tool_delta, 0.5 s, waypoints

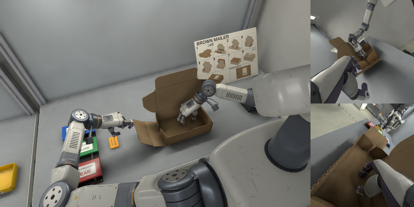R 130 851 645, 1 100 1, -95 2 -33, 28, tips 17 23 124, 24 66 124, 6 67 125, -10 41 65, -21 40 59. L -180 756 526, 33 94 12, -88 35 -31, 28, tips 16 -17 107, 16 -76 107, 6 -43 74, -10 -40 66, -21 -39 59. Base. Camera 868, -4 74 68, 100 5 0

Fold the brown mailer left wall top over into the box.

R502499520499501500501t499502500i500503501m500502501l500500500 L497508501499501500501t501501502i500498503m500500502r500500500l500500500 B500500500
